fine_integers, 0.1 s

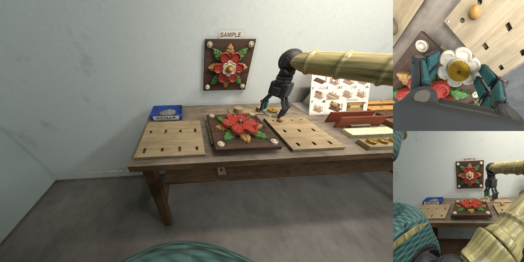R 824 -169 81, 1 -2 -100, -62 -78 1, 85. Camera 133 26 405, 76 24 -60, 30 -96 0
82438,-16922,8114,29490,-10348,184,8534

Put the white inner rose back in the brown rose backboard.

79566,-11935,8953,29523,-10477,76,6775
